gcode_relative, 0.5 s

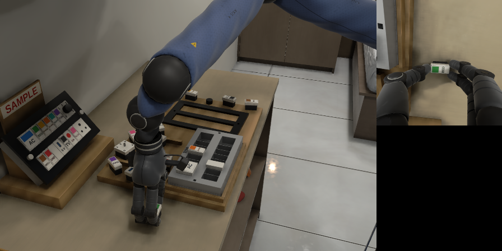R 795 232 38, -1 0 -100, 5 100 0, 40, tips 0 -30 176, 15 32 178, -15 31 178. Base. Camera 587 876 697, 16 -83 -54, -98 -18 -1

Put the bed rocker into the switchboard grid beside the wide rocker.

G91 G1 X-10.7 Y-27.1 Z38.3 A0.1 B0.1 C15.1 S24.6
